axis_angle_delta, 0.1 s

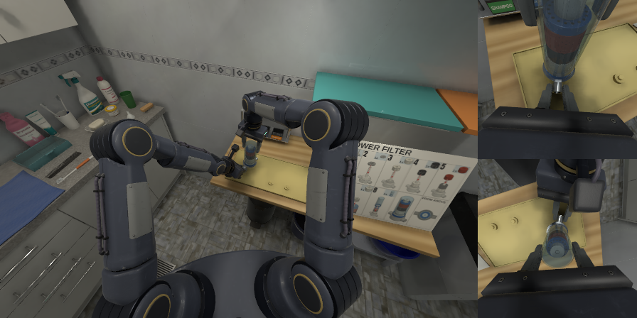R 567 -127 138, 1 0 -100, 60 80 0, 58. L 536 -85 27, 41 -55 -73, -80 -60 0, 21. Base. Camera 51 -10 680, 64 -8 -76, -12 -99 0

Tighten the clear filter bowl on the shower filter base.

right position: 0.0 0.1 -0.1; rotation: 0.00 0.02 -1.00 26.8; gripper: 4.8
left position: 0.0 0.0 0.0; rotation: -0.52 0.72 0.46 0.1; gripper: 0.0
base: 0.0 0.0 0.0
